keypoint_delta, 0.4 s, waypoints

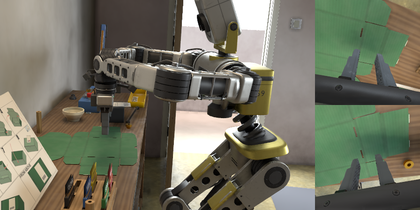R -165 396 1343, 1 100 0, -7 0 100, 30. L -146 386 1117, 1 100 0, 8 0 -100, 30. Base. Camera 1203, 1 26 97, 100 -5 0

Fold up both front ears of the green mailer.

R501508501498499503498500494 L500518499498501501498501501 B500500500
